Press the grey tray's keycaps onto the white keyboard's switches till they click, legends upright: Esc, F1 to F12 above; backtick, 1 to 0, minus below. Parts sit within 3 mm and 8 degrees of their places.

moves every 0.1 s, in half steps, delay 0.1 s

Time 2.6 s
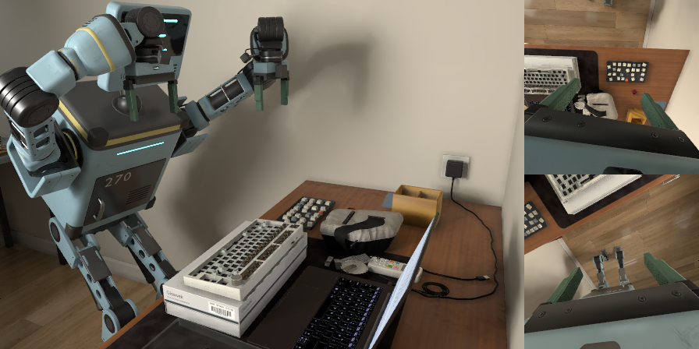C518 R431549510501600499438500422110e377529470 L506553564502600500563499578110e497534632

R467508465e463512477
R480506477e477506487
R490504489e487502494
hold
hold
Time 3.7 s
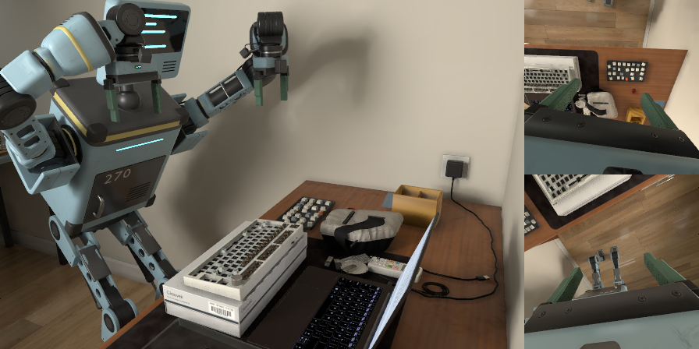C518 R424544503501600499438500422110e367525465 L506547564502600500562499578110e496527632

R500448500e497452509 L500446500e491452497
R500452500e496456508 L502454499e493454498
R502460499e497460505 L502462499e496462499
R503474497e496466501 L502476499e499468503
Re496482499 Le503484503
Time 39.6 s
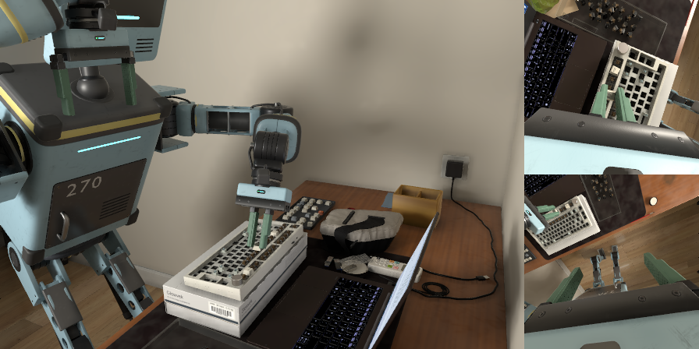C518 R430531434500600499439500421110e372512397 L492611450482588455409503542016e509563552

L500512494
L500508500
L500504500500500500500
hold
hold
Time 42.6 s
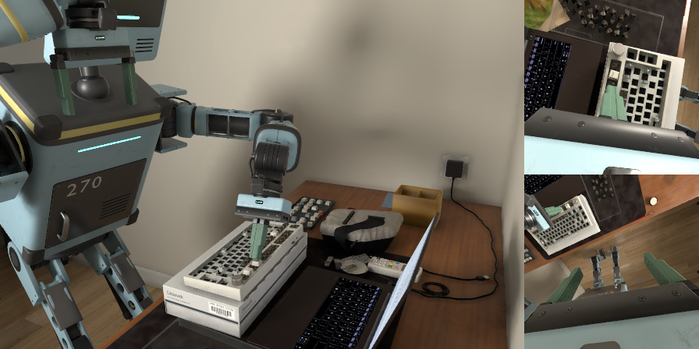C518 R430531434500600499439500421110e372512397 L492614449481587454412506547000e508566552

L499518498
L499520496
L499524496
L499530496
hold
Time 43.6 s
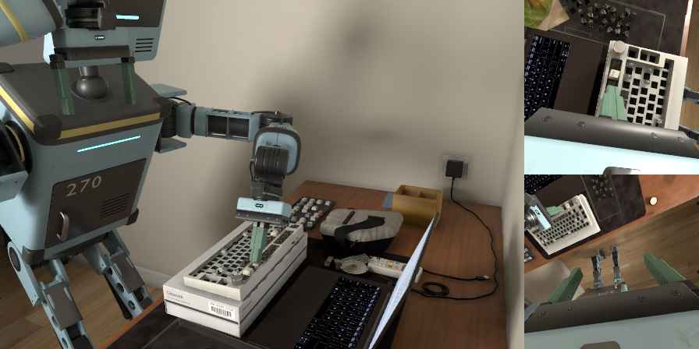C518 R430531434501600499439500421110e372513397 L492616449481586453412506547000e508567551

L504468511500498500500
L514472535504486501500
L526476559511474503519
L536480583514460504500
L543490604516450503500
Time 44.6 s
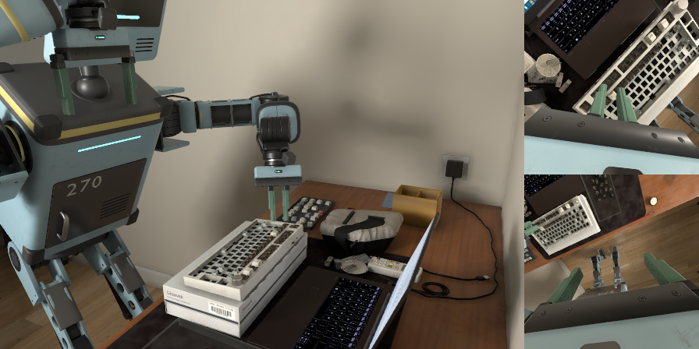C518 R430531434501600499439500421110e372512397 L508609485504593464401500489019e507557583

L548520613506444498500e466504587
L546524613503444495500
L546528613502446493500
L546536613500446494500
L546538611497444492500
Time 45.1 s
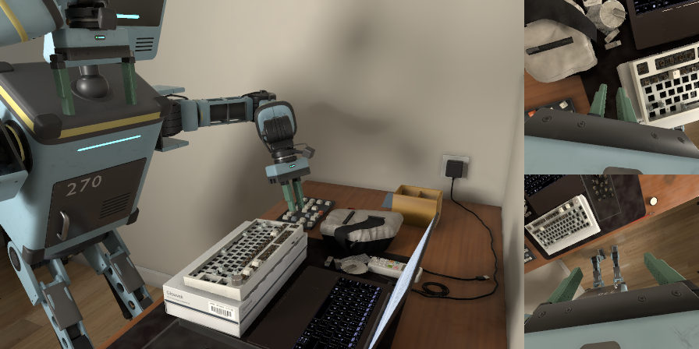C518 R430531434501600499439500421110e372512397 L522615516523594475420503441019e497559607

L543548610495444491500
L541554602492446488500
L531554580492450488500
L522552558490454489500
L514542535490462489500
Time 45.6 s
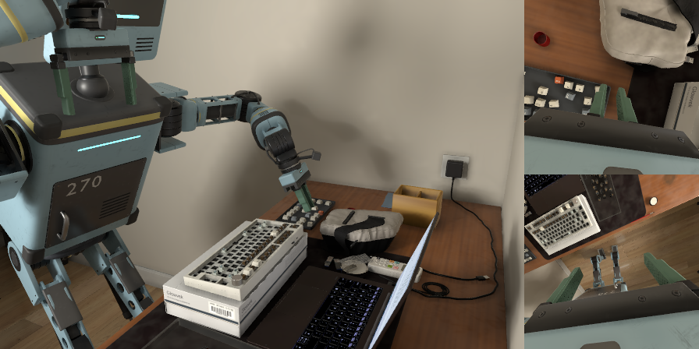C518 R430531434501600499439500421110e372512397 L533628544541590485460503409019e484560623

L506534519493470492500
L503522508496484495500
L501514502
L500508500
L500504500
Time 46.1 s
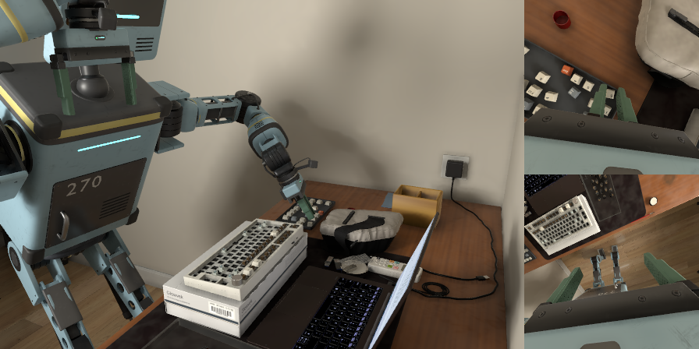C518 R430531434501600499439500421110e372512397 L535636549549586490481499402019e484561623

hold
hold
hold
L499508498
L499518498
L499518498
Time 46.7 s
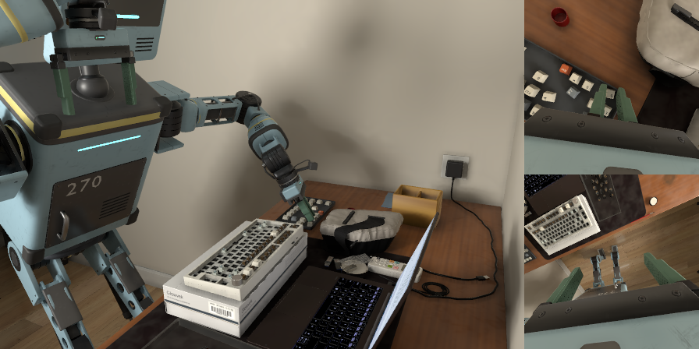C518 R430531434501600499439500421110e372512397 L534638549549587490480500402019e484562623

L500514500
L500510500
L500506500
hold
hold
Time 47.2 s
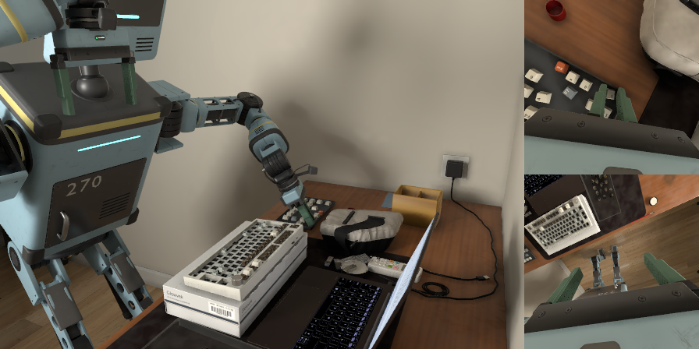C518 R430531434500600499439500421110e372512397 L535641549549587490480500402019e485563622

L500500500501500502497
hold
L500500500500500500497
hold
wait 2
L500492500
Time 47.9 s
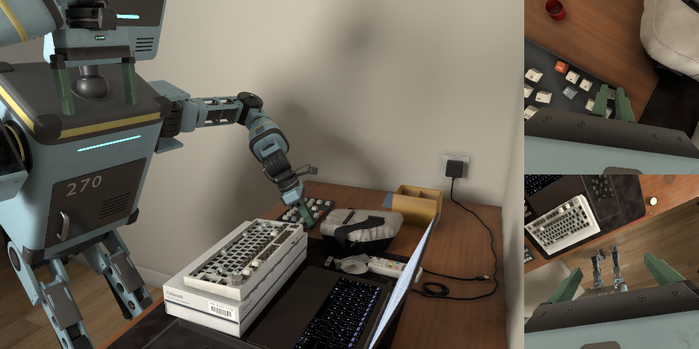C518 R430531434500600499439500421110e372512397 L534641549549587490480500402015e485563622

L499482498502502499500
L497470491512518504500
L492460482522536509500
L486452465532554513500
L479448450537568515500
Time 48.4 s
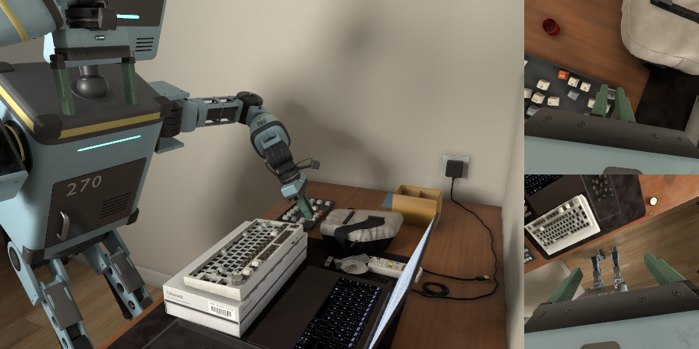C518 R430531434500600499439500421110e372512397 L533633546544590492462510408015e485562621

L474448441538576519500e544488454
L471454438534578520500
L469456432532580521500
L464464432528580522500
L465468434524580521500
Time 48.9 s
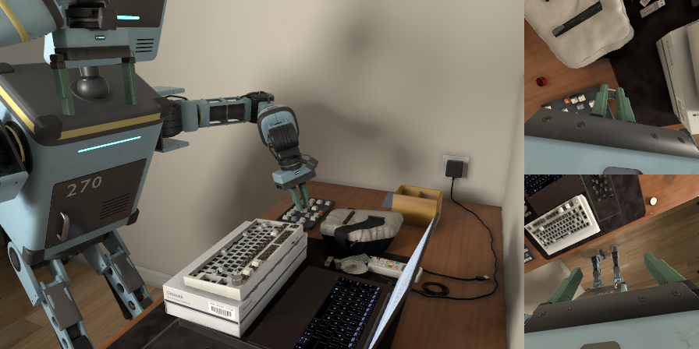C518 R430531434500600499439500421110e372512397 L526621530524597499410522462015e496559608

L465470434520580523500
L464474432519582525500e534482419
L464476432515582527500e528478421
L463476432509582527500
L463478432507580527500
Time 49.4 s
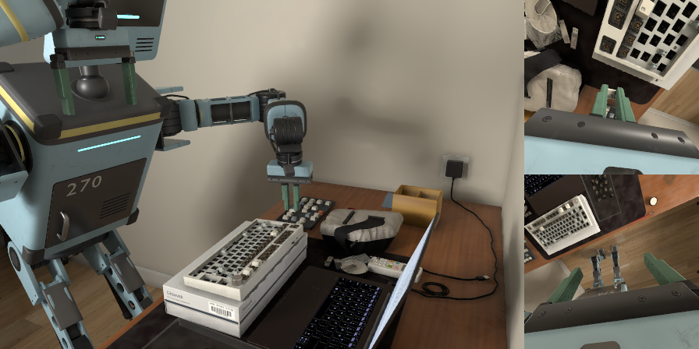C518 R430531434501600499439500421110e372512397 L516613511503600506408501538015e506555587

L463482434503580528500
L465484434499580530500
L466486436496580531500
L466490436494580532500
L466496436490580533500
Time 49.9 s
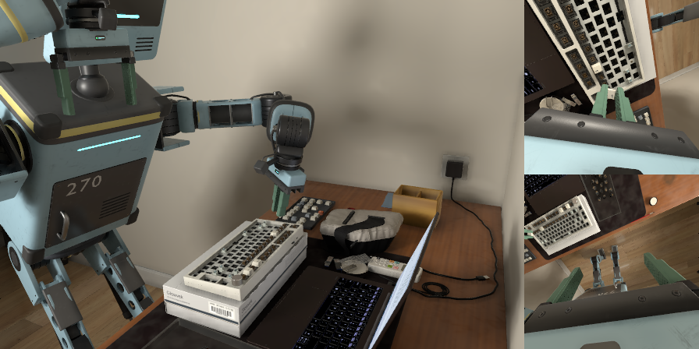C518 R430531434500600499439500421110e372512397 L506608493483598513462481591015e509555566

L468500437486578534500e495512423
L476508447484574535500e492516433
L484512463484568533500
L490516478484556527500
L494518489485540520500
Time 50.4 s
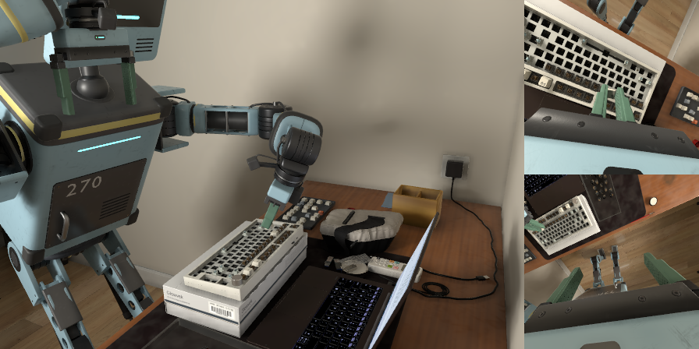C518 R430531434501600499439500421110e372512397 L499610480464591520533493594015e508560547

L498512494491522511500
L499510498
hold
L500504500
hold
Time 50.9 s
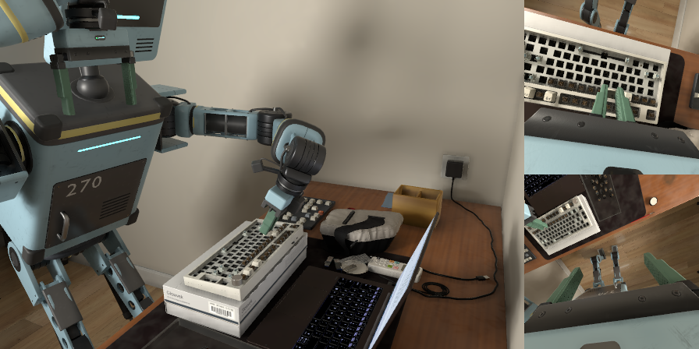C518 R430531434500600499439500421110e372512397 L498613479460589520546500589015e507563544

hold
hold
L500508500502500499500
L500516500
L500518500
L500514500
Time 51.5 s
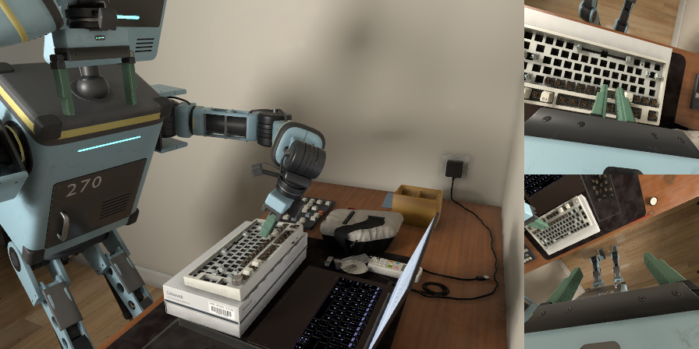C518 R430531434500600499439500421110e372512397 L498615479460589521546499589015e507564543

L500510500
L500506500500500500503
L500504500
hold
hold
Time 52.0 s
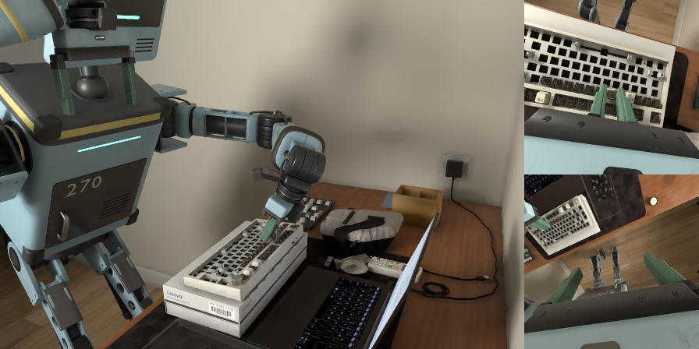C518 R430531434500600499439500421110e372512397 L498617479460589521546499589018e507565543

hold
hold
L500498500
L498492501
L498486501
L498488501
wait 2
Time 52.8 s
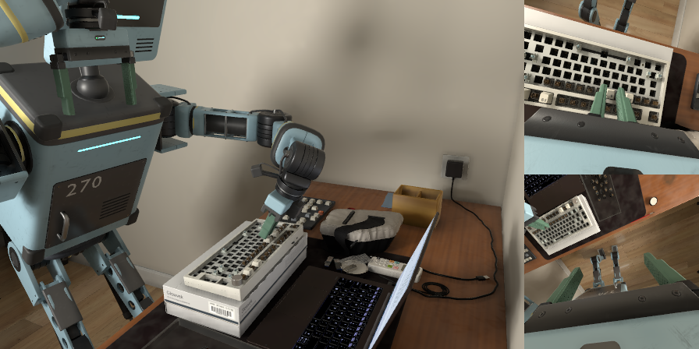C518 R430531434500600499439500421110e372512397 L498615479461589521546500589018e507564543

hold
L500502500500500500482
hold
L500500500
hold
hold
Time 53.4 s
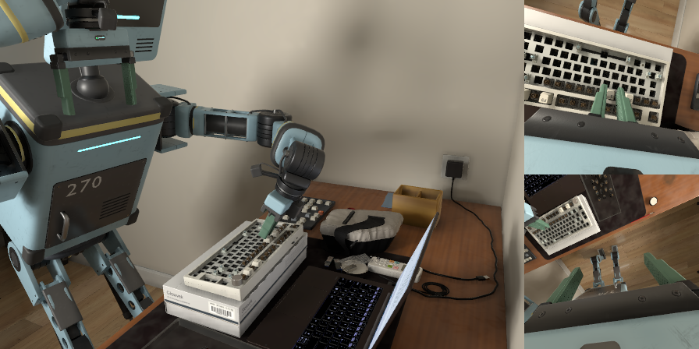C518 R430531434500600499439500421110e372512397 L498615479460589521546499589009e507565543

hold
L500504500
L500510500
L500516500
L500518500
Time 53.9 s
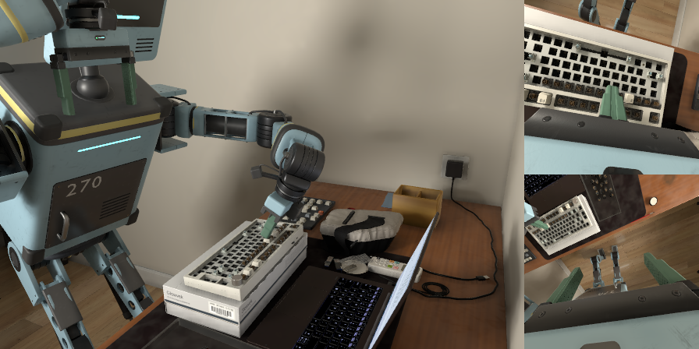C518 R430531434500600499439500421110e372512397 L498616479461589521546499589000e507565543

L498520501
L499528503
L499530503
hold
L497528503
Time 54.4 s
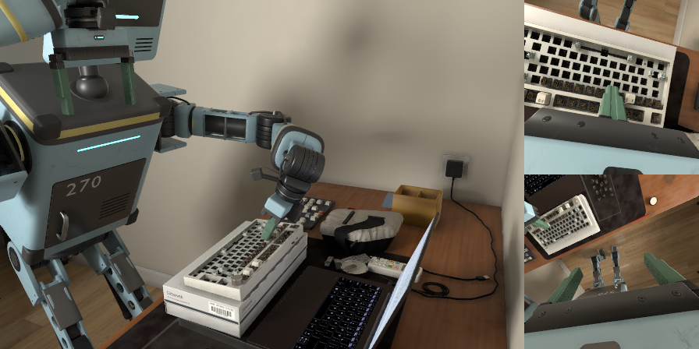C518 R429531434501600499439500421110e372512397 L498617479461590521546500589000e507566543

hold
hold
L497504503
L497484505
L501470508
L505466515499498498500
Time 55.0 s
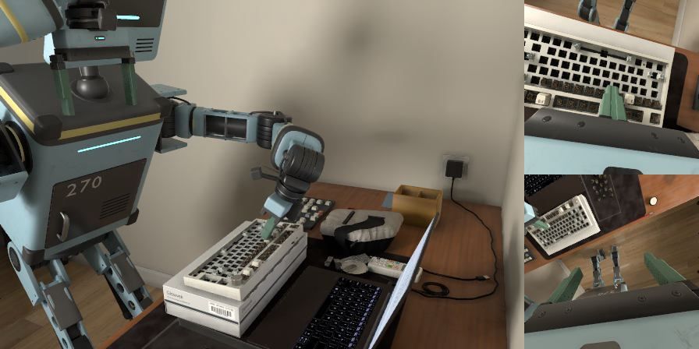C518 R430531434500600499439500421110e372513397 L498616479460589521546499589000e507565544

L510472537499490496500e510478543
L518476561498480494518
L530482589499468492500
L534490609499460492500
L537498618497456492500
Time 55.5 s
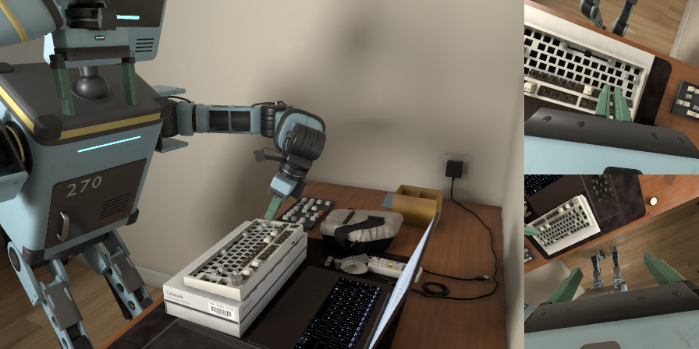C518 R430531434501600499439500421110e372512397 L502609492462591515533498594014e509561560

L538504620497456492500
L538508620498456494500
L539512618497456497500e455496623
L539516618497456499500e446492615
L539520618496456499500
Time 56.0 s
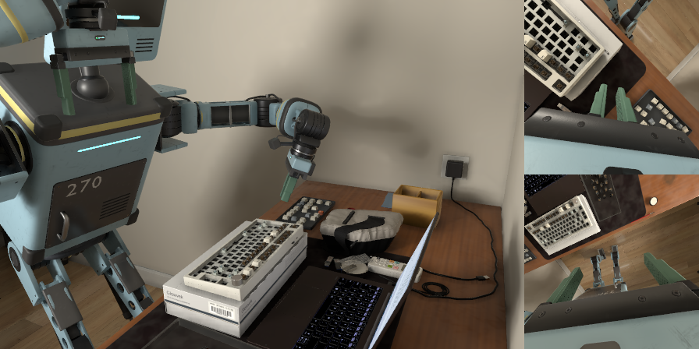C518 R430531434501600499439500421110e372513397 L513610525465594496491501600018e502561598

L539524616496456501500
L539528616497458503500
L538532614495458504500
L539538611496456506500
L539546609496456508500
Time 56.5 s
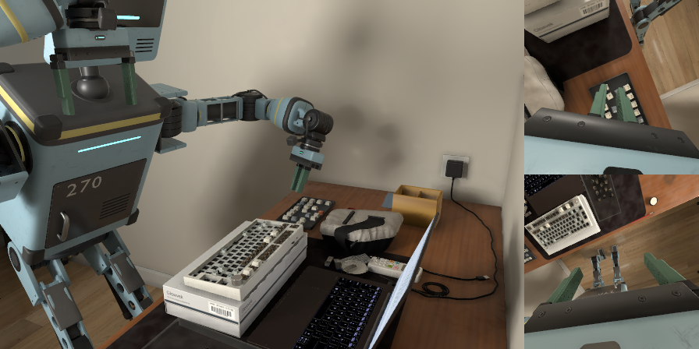C518 R430531434501600499439500421110e372512397 L525618559469592477448504585018e483559624

L537552604494458508500
L530554583494460508500
L523552558494462508500
L513546534494470508500
L508536518496478508500
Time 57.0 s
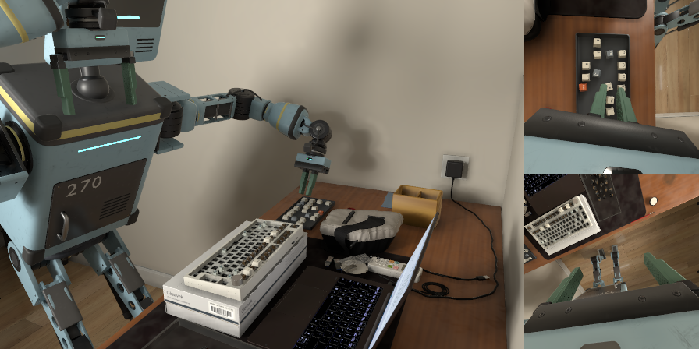C518 R430531434501600499439500421110e372512397 L533631581473588462421502562018e479559628

L504524507499488503500
L501514502500496500500
L500506500
hold
L500502500
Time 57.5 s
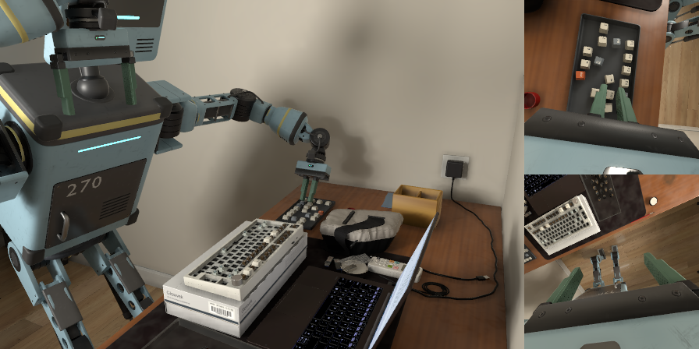C518 R430531434501600499439500421110e372512397 L534637583474587457415501553018e479560627

hold
hold
hold
L499510498
L497522499503500501500
L498522501
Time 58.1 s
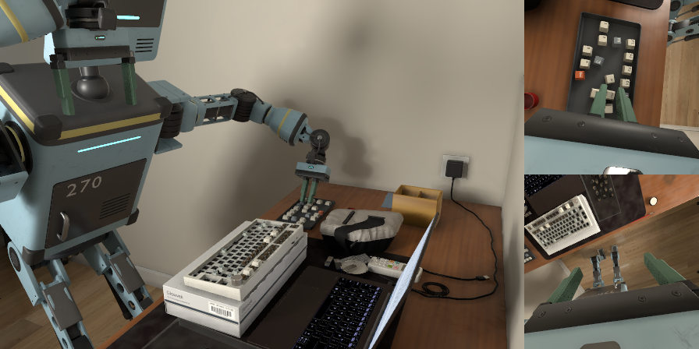C518 R430531434501600499439500421110e372512397 L533639583474587458415501553018e479560627

L500516500
L500510500
L500506500
hold
hold
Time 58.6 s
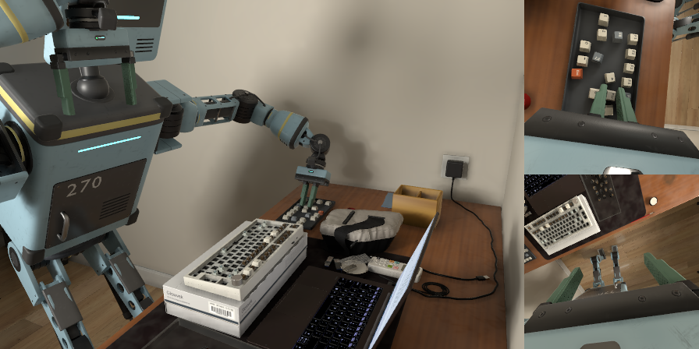C518 R430531434500600499439500421110e372512397 L533642583474587459415500553018e481561626

L500500500500500500497
L500500500500500500496
hold
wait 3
L499488496
L497474491500498500500
